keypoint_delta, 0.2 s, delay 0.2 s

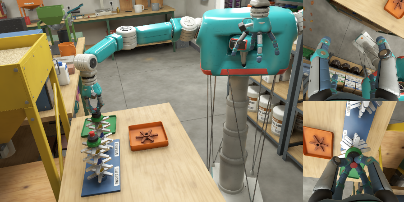R -282 517 962, 0 100 0, -90 0 43, 9, tips 0 -10 122, 11 0 121, 0 12 122, -11 0 122. L 350 292 893, 0 100 0, -98 0 17, 126, tips 0 73 123, 73 0 123, 0 -73 123, -73 0 123. Base. Camera 1597, -4 46 89, 100 8 0

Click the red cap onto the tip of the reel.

R500497500504500496496500500t500499500i501500500m500501500r499500500 L501500500 B500500500
